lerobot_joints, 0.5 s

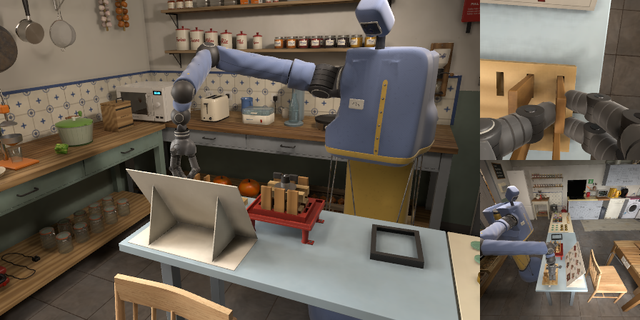R joints 125 64 -136 103 -73 11 -156, 691 -570 969, 0 0 -100, 19 -98 0, 3, tips 0 -13 176, 15 13 178, -15 13 177. Torso joints 710. Base. Camera 1665 417 1520, -76 -55 -33, -58 81 -3
{"j1.pos": 124.7, "j2.pos": 64.3, "j3.pos": -135.9, "j4.pos": 102.8, "j5.pos": -73.0, "j6.pos": 10.5, "j7.pos": -156.5, "grip.pos": 2, "thumb_x.pos": 0.0, "thumb_y.pos": -13.4, "thumb_z.pos": 175.8, "index_x.pos": 15.2, "index_y.pos": 12.6, "index_z.pos": 177.5, "middle_x.pos": -15.2, "middle_y.pos": 12.6, "middle_z.pos": 177.4, "t1.pos": 709.7, "forward.pos": 0.0, "left.pos": 0.0, "turn_left.pos": 0.0}

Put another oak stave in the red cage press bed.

{"j1.pos": 132.6, "j2.pos": 62.9, "j3.pos": -132.6, "j4.pos": 105.7, "j5.pos": -81.9, "j6.pos": 15.8, "j7.pos": -153.8, "grip.pos": 0, "thumb_x.pos": 0.0, "thumb_y.pos": 14.6, "thumb_z.pos": 160.1, "index_x.pos": 15.2, "index_y.pos": -9.2, "index_z.pos": 166.7, "middle_x.pos": -15.2, "middle_y.pos": -9.3, "middle_z.pos": 167.4, "t1.pos": 710.0, "forward.pos": 0.0, "left.pos": 0.0, "turn_left.pos": 0.0}
